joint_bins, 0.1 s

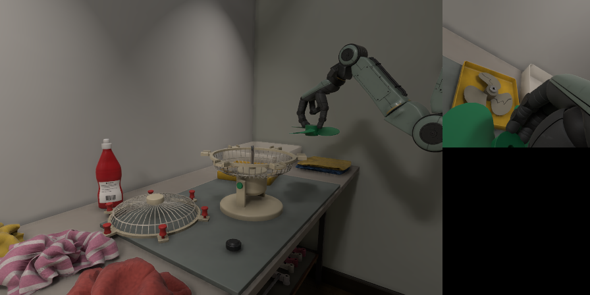R joints 37 4 134 2 -101 -2, 452 -247 263, 1 0 -100, 83 -56 1, 38, tips 20 23 149, 31 81 150, 8 80 150, -13 50 69. Torso joints 712. Base. Camera 482 812 347, 29 -94 -17, -96 -29 0

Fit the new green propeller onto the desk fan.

115 130 127 124 126 132 52 128 128 128 128 128 128 128 128 128 128 128 128 128 128 128 128
